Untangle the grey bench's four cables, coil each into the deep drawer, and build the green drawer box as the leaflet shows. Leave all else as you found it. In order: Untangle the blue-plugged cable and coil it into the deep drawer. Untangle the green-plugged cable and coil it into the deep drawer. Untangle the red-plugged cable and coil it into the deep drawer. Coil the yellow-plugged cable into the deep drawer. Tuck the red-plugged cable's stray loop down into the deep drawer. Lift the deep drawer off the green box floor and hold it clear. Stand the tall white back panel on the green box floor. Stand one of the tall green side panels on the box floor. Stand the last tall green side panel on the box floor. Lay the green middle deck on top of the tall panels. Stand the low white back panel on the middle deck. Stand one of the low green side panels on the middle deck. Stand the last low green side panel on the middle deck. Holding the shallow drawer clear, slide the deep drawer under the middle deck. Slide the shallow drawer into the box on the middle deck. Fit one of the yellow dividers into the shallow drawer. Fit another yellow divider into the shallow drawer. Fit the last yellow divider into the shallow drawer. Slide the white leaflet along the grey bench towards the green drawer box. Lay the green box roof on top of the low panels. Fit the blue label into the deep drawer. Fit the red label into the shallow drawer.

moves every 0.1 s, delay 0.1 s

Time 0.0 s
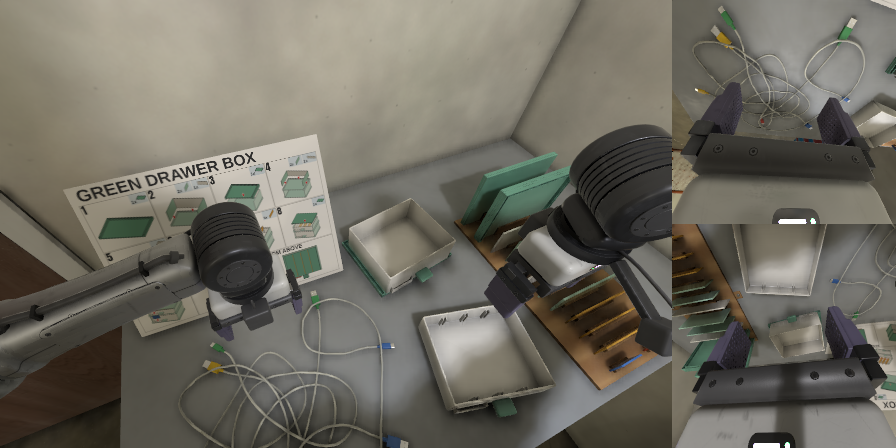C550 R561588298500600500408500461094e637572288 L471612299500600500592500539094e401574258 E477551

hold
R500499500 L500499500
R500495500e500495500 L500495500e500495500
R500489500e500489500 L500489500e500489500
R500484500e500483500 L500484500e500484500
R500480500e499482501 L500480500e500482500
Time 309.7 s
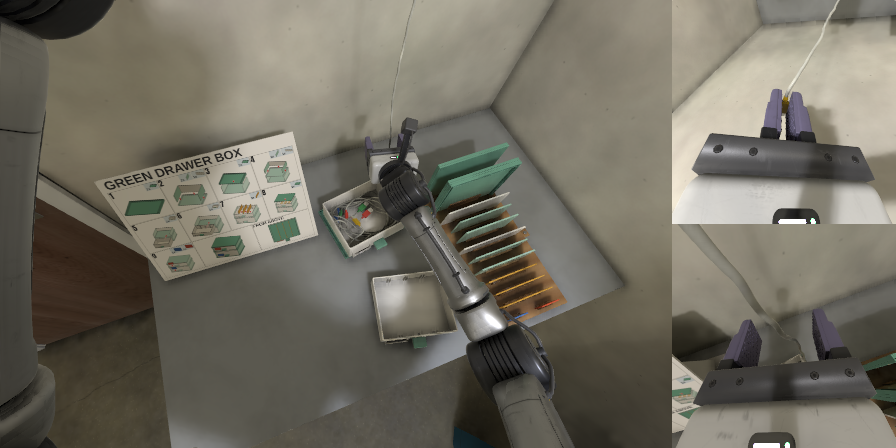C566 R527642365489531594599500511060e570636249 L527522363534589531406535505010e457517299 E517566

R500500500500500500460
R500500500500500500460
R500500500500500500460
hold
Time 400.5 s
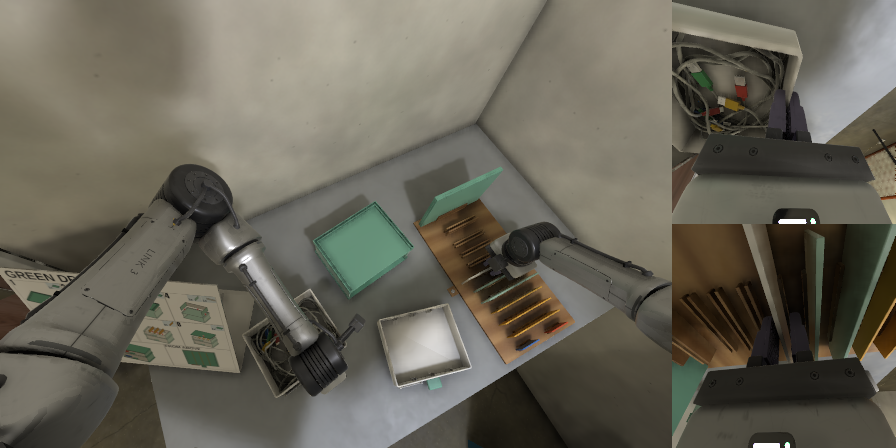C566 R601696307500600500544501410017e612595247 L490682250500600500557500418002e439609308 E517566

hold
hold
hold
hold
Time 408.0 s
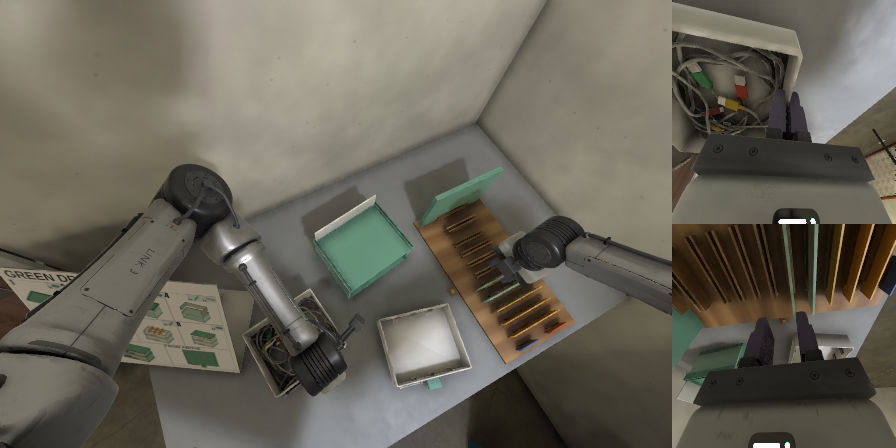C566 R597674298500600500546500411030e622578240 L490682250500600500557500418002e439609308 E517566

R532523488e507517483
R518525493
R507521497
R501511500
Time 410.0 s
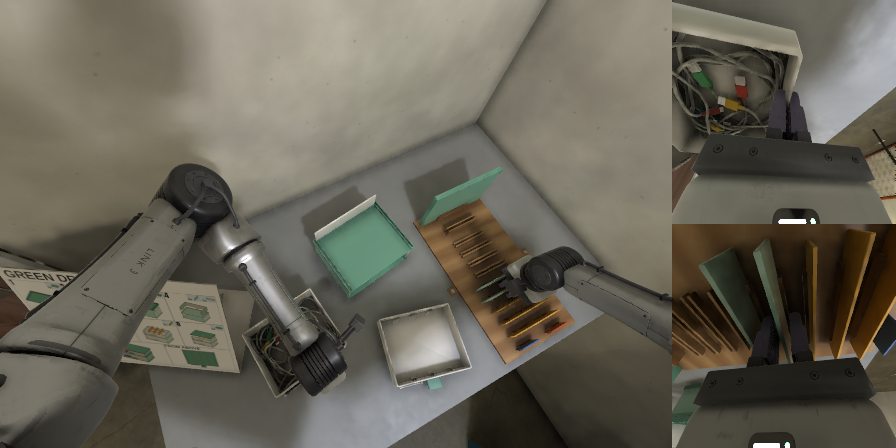C566 R610697292500600500544500410017e623594235 L492683248500600500557500418002e441610306 E517566

hold
hold
hold
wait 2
R500488500
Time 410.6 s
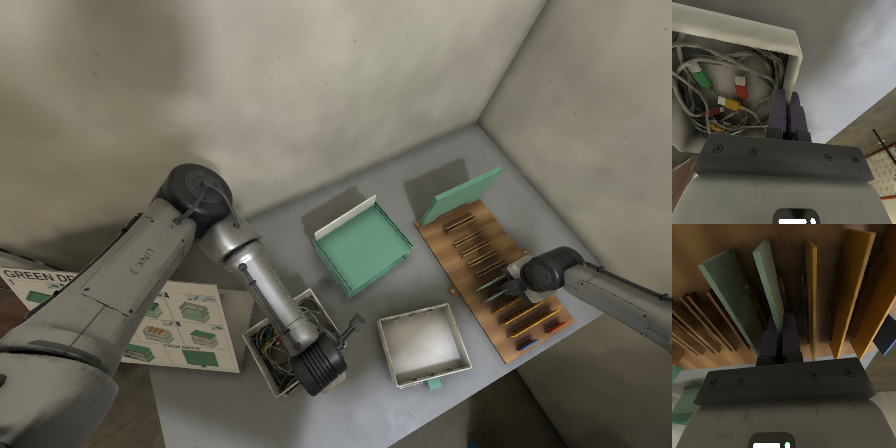C566 R610697292500600500544500410003e623594235 L492683248500600500557500418002e441610306 E517566

R500475501
R498463503500504500500e509475496
R492458505499508500500
R487460508499513500500
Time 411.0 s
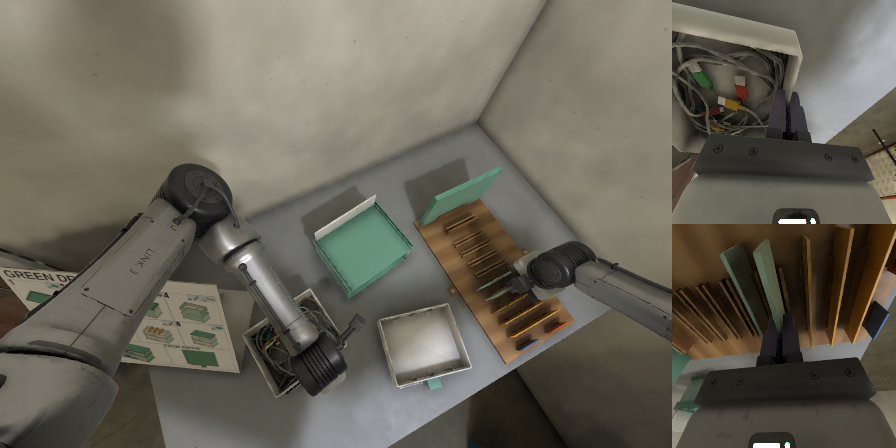C566 R609688292500600501542500409003e626587233 L492683248501600500557500418002e441610306 E517566

R482466509499516500500
R477474512500517500500
R473480515500517500500
R468489518500518501500e488495521
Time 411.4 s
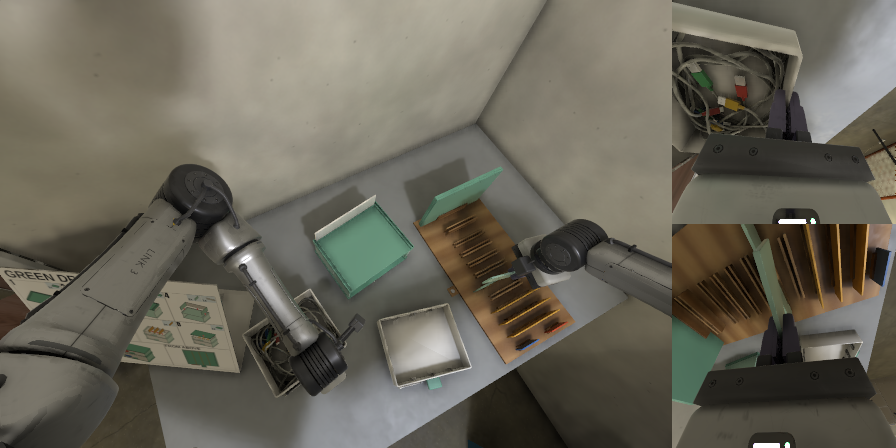C566 R600671297500600500520500402003e625579235 L490682250500600500557500418002e439609308 E517566

R463495521500518501500
R461498523500517500500
R460500522500517500500
R462500521500517500500
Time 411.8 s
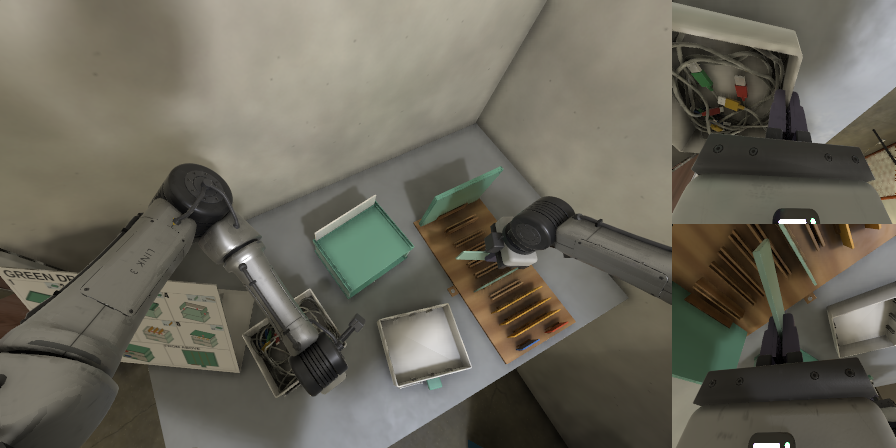C566 R586669305500600500494500400003e620579244 L492683248500600500557500418002e441610306 E517566

R463499520500517500500
R465499520500518500500e477503522
R467499518500518500500e476502522
R468498518501517500500e476502521
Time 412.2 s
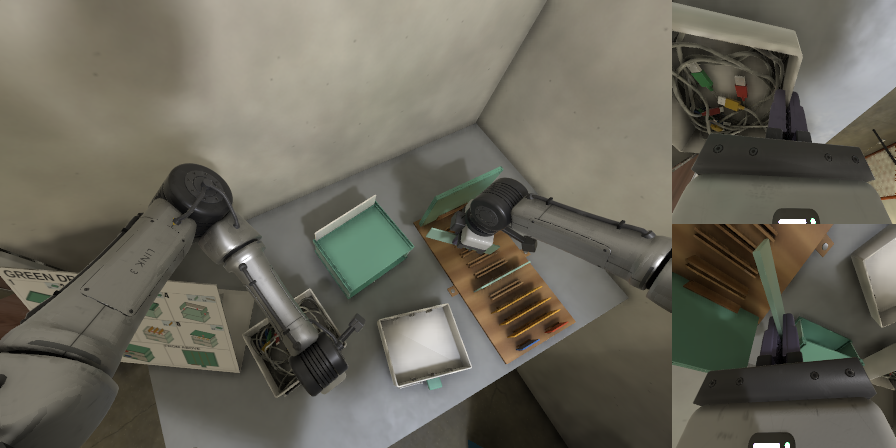C566 R570669314500600500468500405003e610582255 L492683248500600500557500418002e441610306 E517566

R469498517501517500500
R469497517500517500500
R469496518500517500500
R469494518500518500500
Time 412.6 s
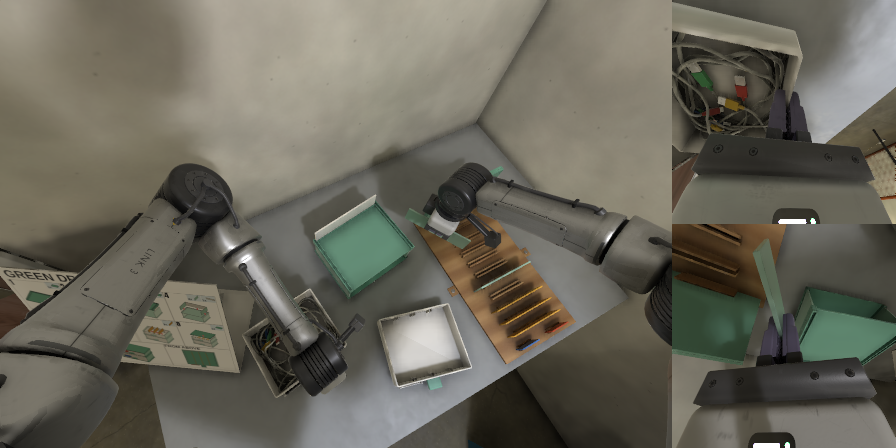C566 R556668321500600500444500417003e600584263 L492683248500600500557500418002e441610306 E517566

R469493517500518500500
R471493516500516500500e474499514
R473495514500514500500e475499512
R478505507501510500500e480504509
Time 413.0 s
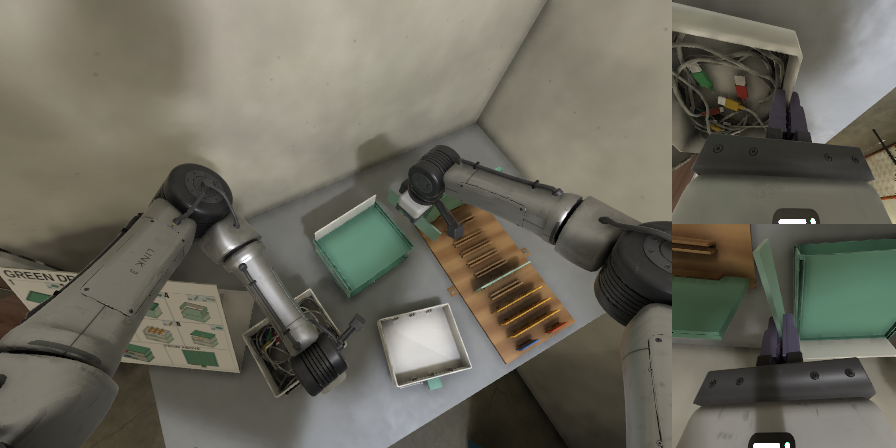C566 R543665329500600500424500435003e588585270 L492683248500600500557500418002e441610306 E517566

R484516500501505500500
R491519497
R497515499
R500509500
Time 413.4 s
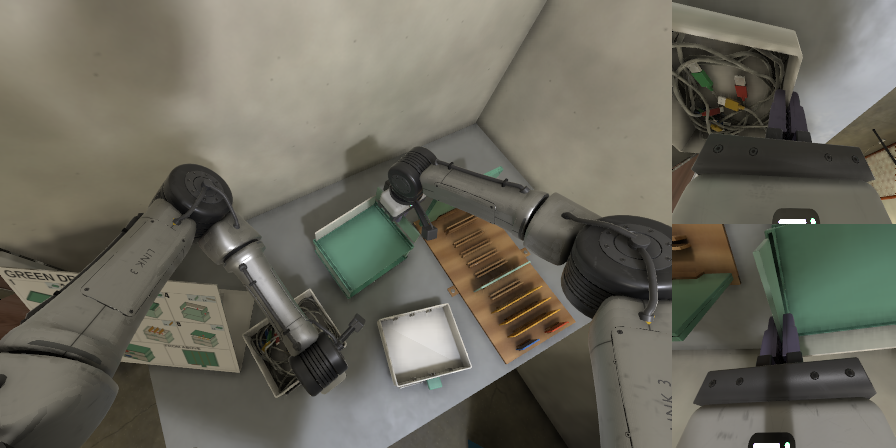C566 R534669332500600500418500443003e579587274 L490682250500600500557500418002e439609308 E517566

hold
hold
R500499500
hold
hold
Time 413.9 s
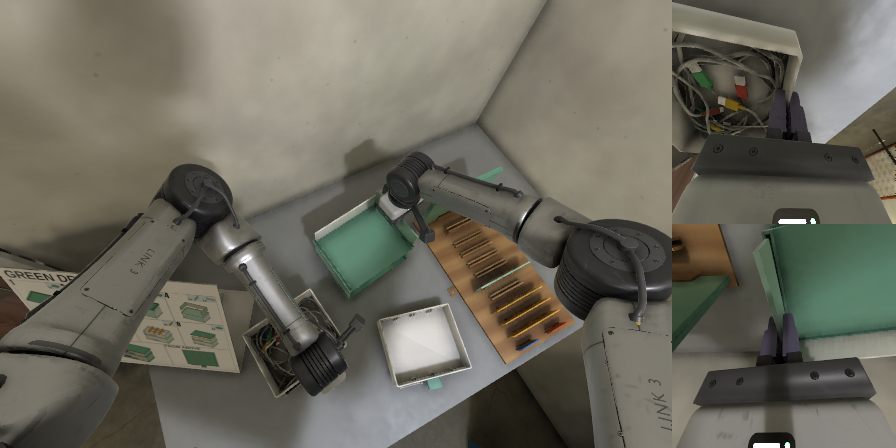C566 R534671331500600501418500443003e579588274 L490682250500600500557500418002e439609308 E517566

R501504501499501500500
R501509501
R500511500
R500510500
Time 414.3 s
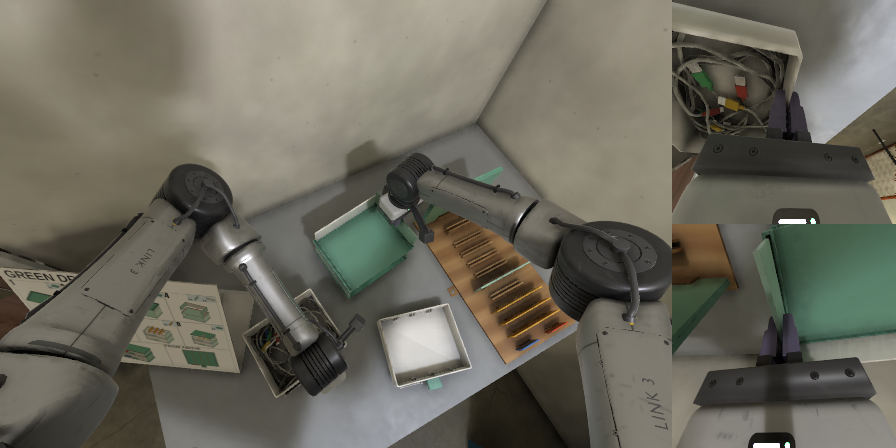C566 R534674332500600500418500443003e578590274 L490682250500600500557500418002e439609308 E517566

R500506501
hold
hold
R500500500
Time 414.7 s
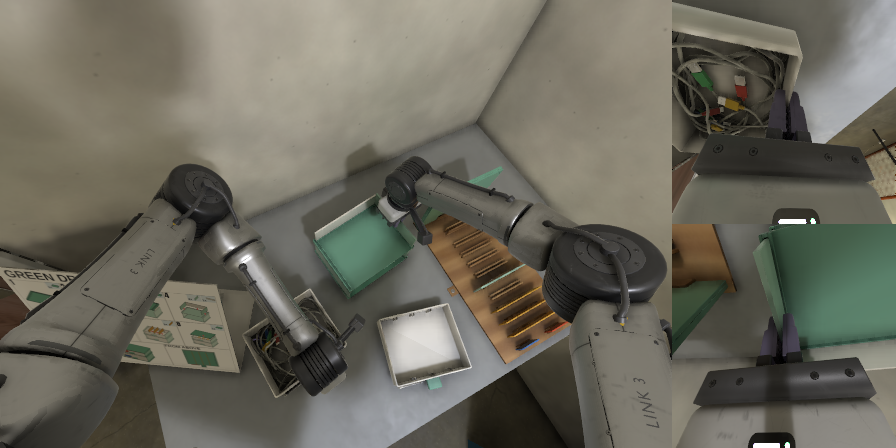C566 R534676332500600499418500443003e577592273 L490682250500600500557500418002e439609308 E517566

R500500500500501500516
hold
hold
hold
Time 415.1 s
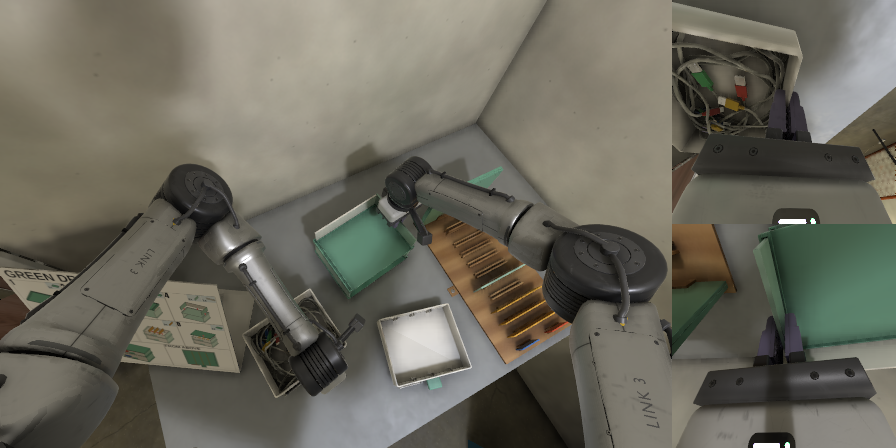C566 R534676332500600499417500444012e577592273 L490682250500600500557500418002e439609308 E517566

hold
hold
R500498500
R500488500
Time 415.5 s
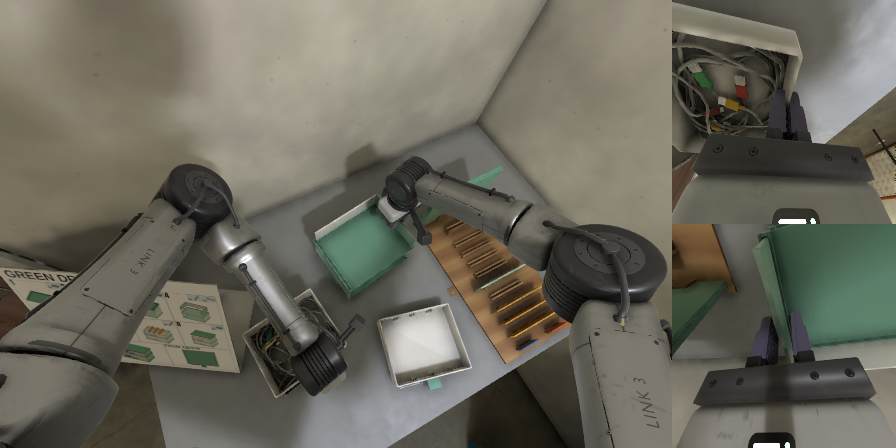C566 R534676332500600499417500444019e577592273 L490682250500600500557500418002e439609308 E517566

R501477500500499500511
R506468498500496500500e515477499
R512468495500493500500e520475497
R521481491500488500500e524483492
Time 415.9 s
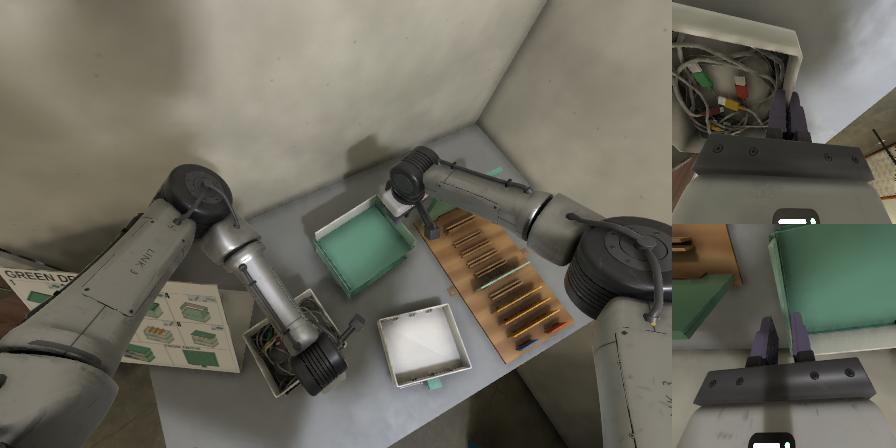C566 R536665331500600500420500441023e581586273 L490682250500600500557500418002e439609308 E517566

R527498487500484500500e525495489
R530506486500483500500e525499486
R530507487499483501500e524500485
R530506487499483500500e522499486
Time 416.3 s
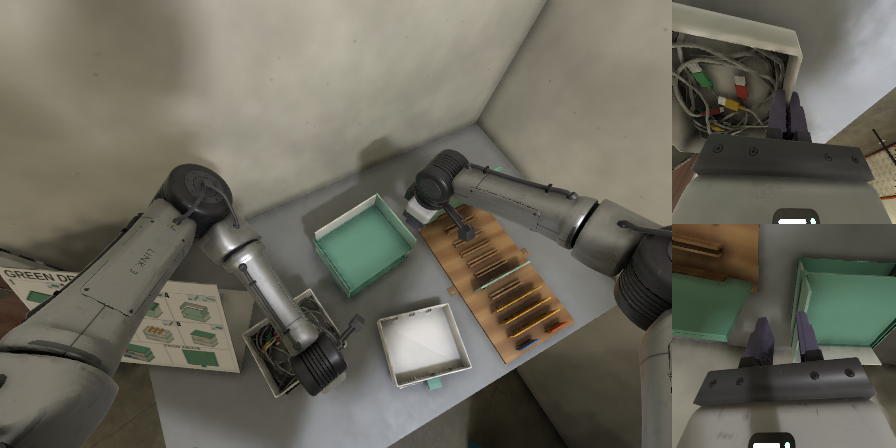C566 R547663326500600500435500424030e592581269 L490682250501600500557500418002e439609308 E517566

R530507487500482500500e522500485
R530507486500482500500e522499484
R531507486500483500500e520499485
R530506487500483500500
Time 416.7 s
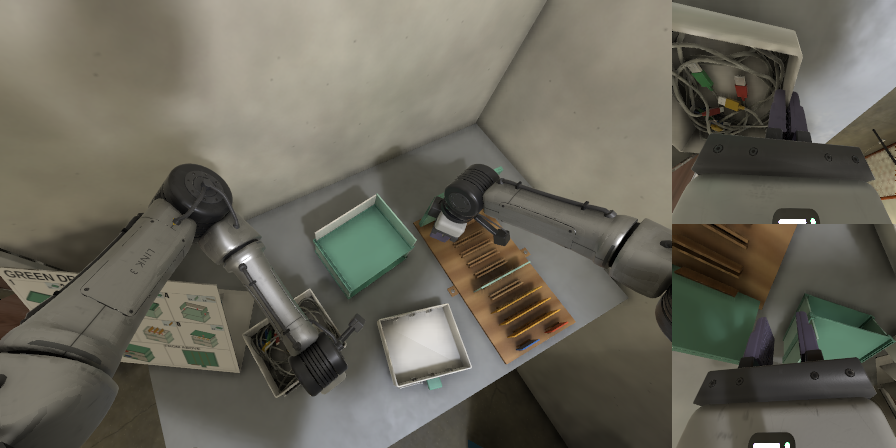C566 R561667320500600500458500409030e601581262 L490682250500600500557500418002e439609308 E517566

R530506487500483500500
R530507486500483500500
R530507487500483500500
R530506487500482500500
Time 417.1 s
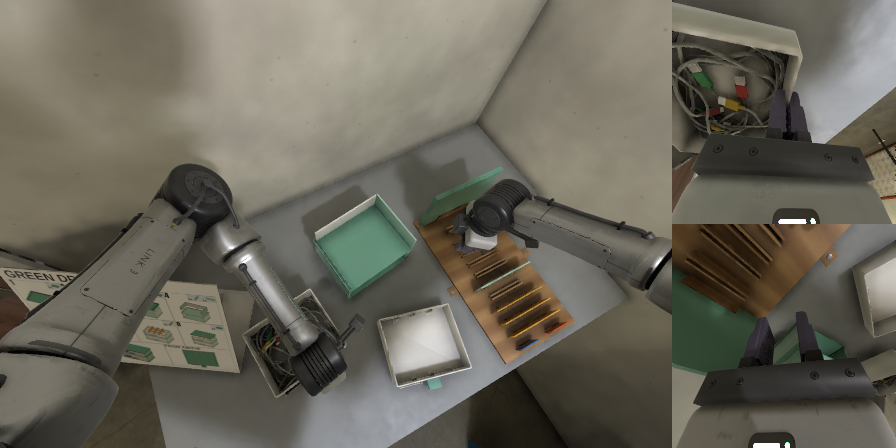C566 R574669314500600500483500401030e610581255 L490682250500600500557500418002e439609308 E517566

R530506487500482500500
R530506487500483500500e514498484
R530507487500483500500e513498484
R529506487500484500500e512499485
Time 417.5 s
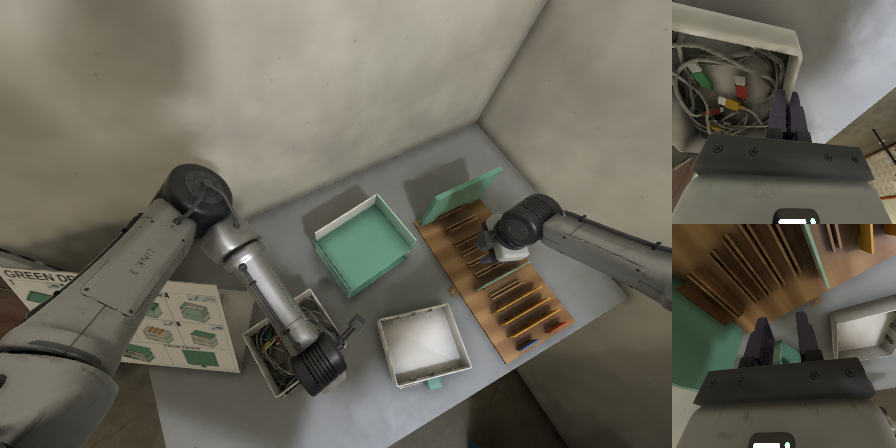C566 R587672308500600500510500401030e616581247 L490682250500600500557500418002e439609308 E517566

R527506487500485500500
R522505490500487500500
R519506492500489500500
R519514492500489500500
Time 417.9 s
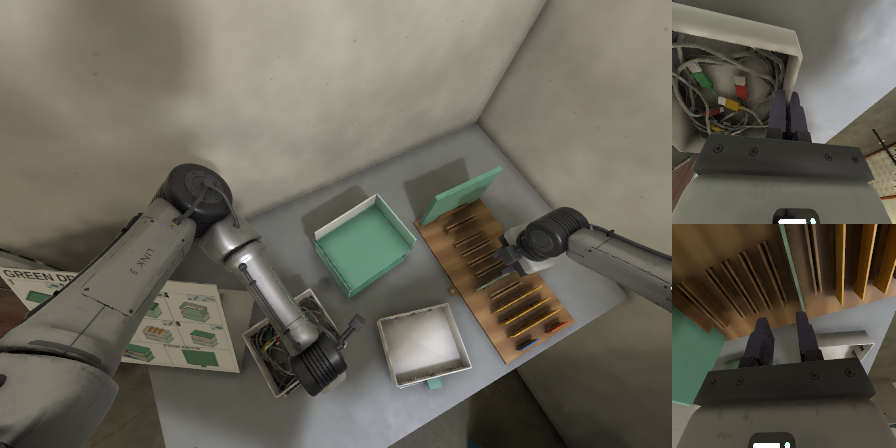C566 R600676302500600500532500405030e623583240 L492683248500600500557500418002e441610306 E517566

R519522491500489500500
R512523494500492500500
R505520498
R501511501
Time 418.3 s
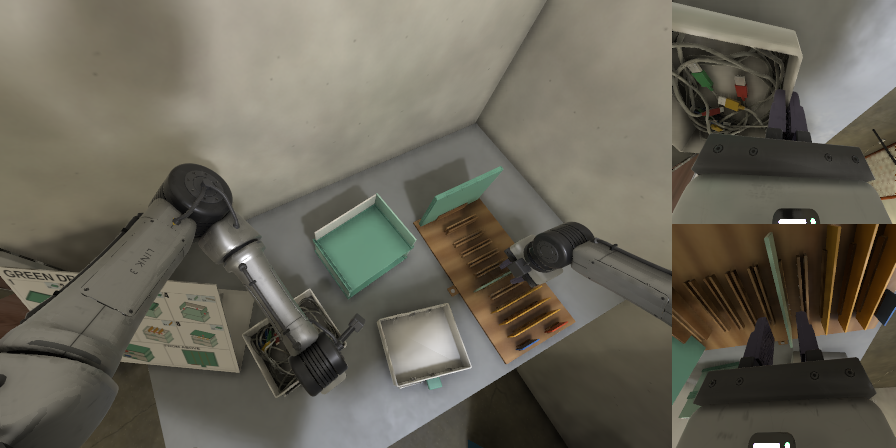C566 R606685299500600499545500410030e624587237 L492683248500600500557500418002e441610306 E517566

R500504501
hold
hold
hold
